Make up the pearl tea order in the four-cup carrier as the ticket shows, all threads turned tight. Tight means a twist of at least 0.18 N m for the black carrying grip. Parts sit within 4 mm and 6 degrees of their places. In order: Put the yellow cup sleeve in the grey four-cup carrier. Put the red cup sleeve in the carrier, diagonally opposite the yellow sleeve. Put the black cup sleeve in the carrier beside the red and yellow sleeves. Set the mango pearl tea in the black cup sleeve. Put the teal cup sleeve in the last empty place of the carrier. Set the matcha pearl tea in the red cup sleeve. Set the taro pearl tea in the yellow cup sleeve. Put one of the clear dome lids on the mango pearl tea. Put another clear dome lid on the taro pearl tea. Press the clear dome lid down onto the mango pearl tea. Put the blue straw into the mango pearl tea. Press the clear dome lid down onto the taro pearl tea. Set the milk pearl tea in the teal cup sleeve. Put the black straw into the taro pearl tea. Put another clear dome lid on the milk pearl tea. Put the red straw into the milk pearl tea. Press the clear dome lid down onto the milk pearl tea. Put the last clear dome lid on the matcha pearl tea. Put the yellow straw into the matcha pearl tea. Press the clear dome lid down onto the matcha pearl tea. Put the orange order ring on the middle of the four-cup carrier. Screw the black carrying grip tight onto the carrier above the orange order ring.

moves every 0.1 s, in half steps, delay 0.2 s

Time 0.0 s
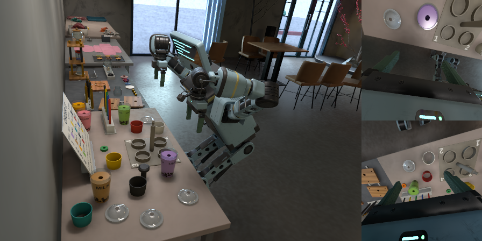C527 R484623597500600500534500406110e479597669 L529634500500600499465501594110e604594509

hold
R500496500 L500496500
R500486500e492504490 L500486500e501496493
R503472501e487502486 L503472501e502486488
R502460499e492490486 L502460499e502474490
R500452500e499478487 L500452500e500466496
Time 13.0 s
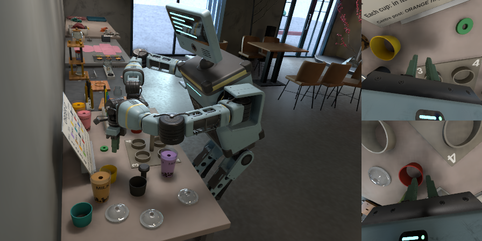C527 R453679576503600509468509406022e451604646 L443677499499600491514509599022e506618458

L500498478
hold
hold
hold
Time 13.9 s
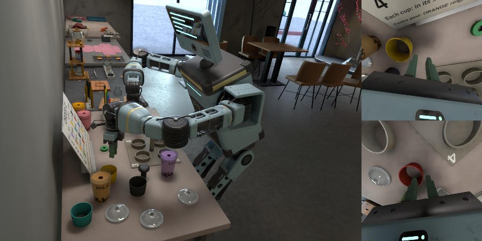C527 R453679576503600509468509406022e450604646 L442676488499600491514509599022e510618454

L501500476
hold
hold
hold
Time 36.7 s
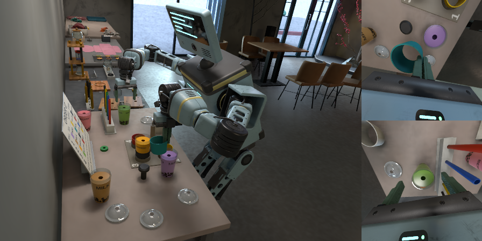C527 R435658603500600501414501450096e466602675 L503645484501600491593502536003e544601428

L514494611e406470559
R500500500e500494500 L507494610503500501500e408472569
L503494610e410478579
L497492612503500503500e413474588
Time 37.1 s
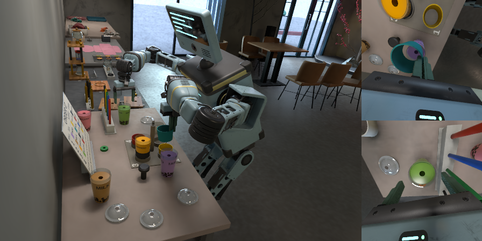C527 R434662606500600500414501449096e467603676 L507644507501600491593502536003e524595440

L491496612503500503500e423476595
L486500610504500505500
L482508607505500507500
L478524603506500508500
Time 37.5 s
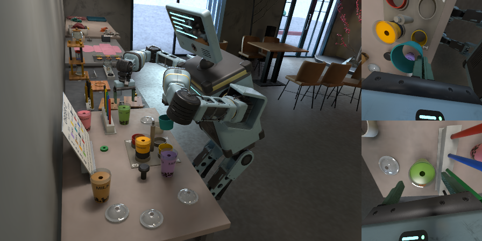C527 R434662606500600501414501449096e467603676 L505643531499600493593504536003e507590461

L478544592504500509500
L481570569504500509500
L486590543
L493600520503500503500
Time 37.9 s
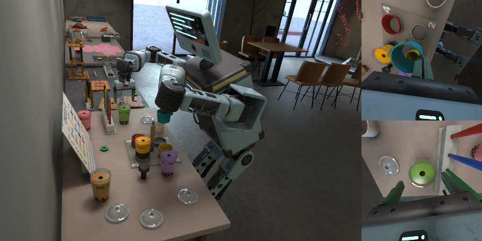C527 R434662606500600500414500449096e467603676 L501650552493600495593508537003e498594479

L498600505e490552508
L500580500
L499554498
L500528500
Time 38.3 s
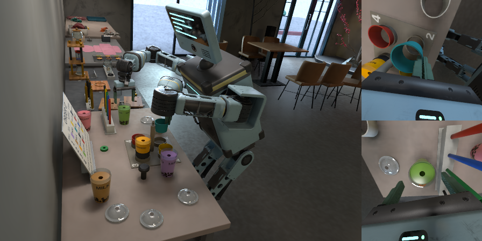C527 R434662606500600500414500449096e467603676 L500672556491600496593510537003e495604483

hold
hold
hold
R497512499 L497516497
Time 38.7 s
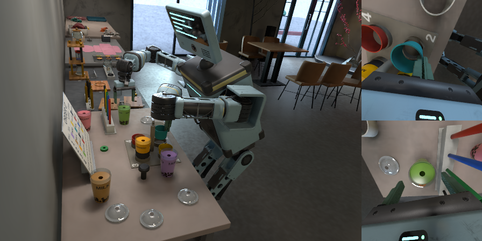C527 R434662606500600500414500449096e467603676 L500676556491600497593510537003e495607483

R497526499498500501500 L496532495
R497540499 L497542497
R500546500 L498542501
R500540500 L500534500
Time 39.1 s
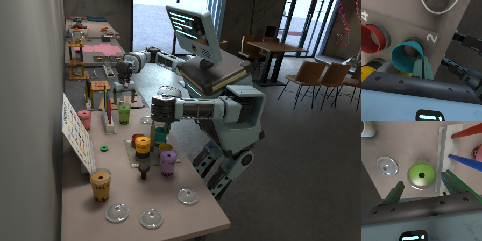C527 R433667606500600500414500449096e467604676 L499682555491600497593510537003e495610483

R500526500 L500522500
R500512500 L500510500
R500504500
hold
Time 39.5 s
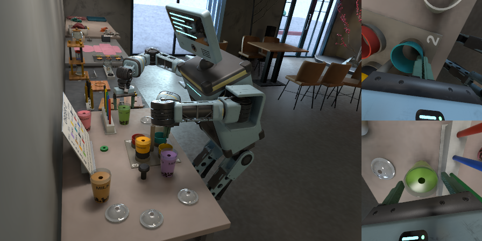C527 R434673606500600500414500449096e466606676 L499687555491600497593510537003e495613483

R500500500500500500478 L500500500500500500512
hold
hold
hold
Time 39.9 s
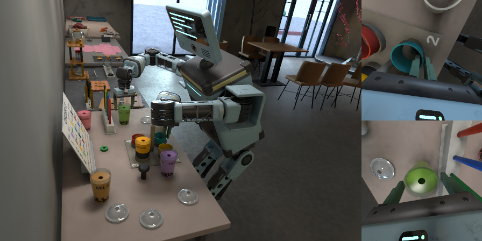C527 R433673606500600500414500449079e466606676 L499687555491600497593510537015e495613483

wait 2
R501480497 L500478500
R504460490 L503452497
R517446463 L510432478e508452473
R534446436 L519424457501500497540e518446449
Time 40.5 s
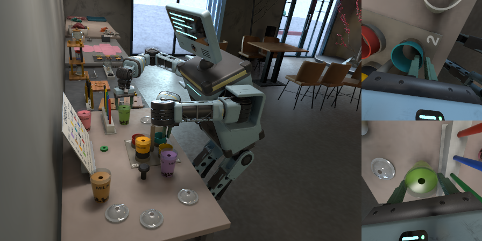C527 R434669605500600500414500449079e466605675 L499682555491600497593510537015e495611483

R541454418e464468446 L525434431500500496540
R547466411e461470434 L529452410500500496540
R548474408e461474427 L529466399500500496540
R547476406e462478420 L526474396500500496540
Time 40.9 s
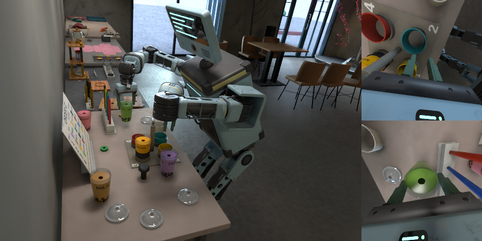C527 R441661591500600500414500449079e459599665 L503669544492600497593508537044e501601468

R546476407e464480415 L518478393502500495530
R546476409e470478413 L510480394
R546478409e477476408 L503480393500500496500
R546480409e484476405 L496480393500500496500e560496451
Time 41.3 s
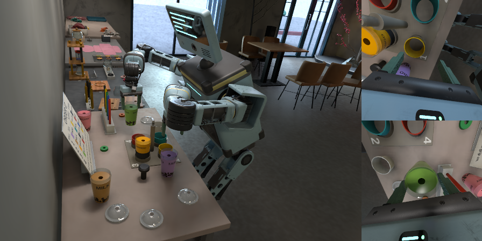C527 R451656571500600500414500449079e452595646 L508663522496600499593504537096e519599444

R545482410e488480403 L488484394500500496500e607512429
R539490417e492490408 L482490399503500497500e602520442
R529498434 L482500421503500497500e574512465
R521506461 L488508451e541506483
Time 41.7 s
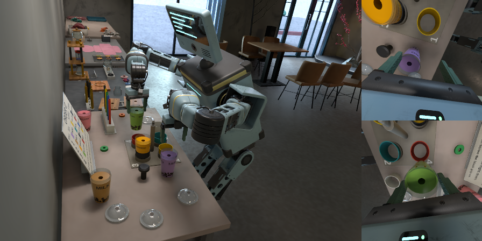C527 R461652552500600500414500449079e449591626 L507659499499600500593501537096e542600428

R509506485 L493506479e517508493
R503500497 L498502494
R500498500
hold
